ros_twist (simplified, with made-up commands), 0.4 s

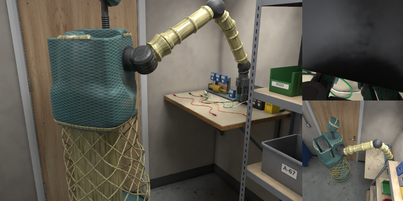R 654 -699 51, -1 0 -100, -69 -73 0, 28. Base. Camera -1254 -851 564, 88 39 -28, 40 -92 -2

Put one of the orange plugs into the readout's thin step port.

twist: {linear: {x: -0.052, y: 0.007, z: 0.053}, angular: {x: 0.00, y: 0.00, z: -0.13}}
gripper: {position: 0.028}
cmd_vel: {linear: {x: 0.000, y: 0.000}, angular: {z: 0.000}}
